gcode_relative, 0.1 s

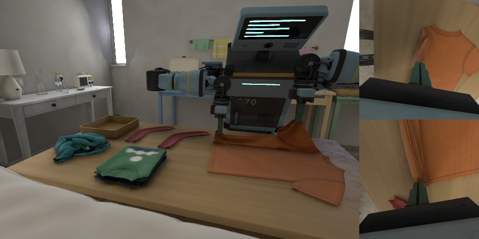R 364 -170 60, 0 -1 -100, 100 1 0, 3. L 374 130 141, -1 1 -100, 100 2 -1, 2. Base. Camera 1237 -122 354, -93 -25 -27, -26 97 0

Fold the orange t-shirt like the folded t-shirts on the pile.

T1 G91 G1 X2.1 Y0.6 Z0.0 A-0.3 B1.0 C0.0 S4.5
T2 G91 G1 X5.5 Y-0.7 Z0.0 A0.4 B0.6 C0.0 S0.0
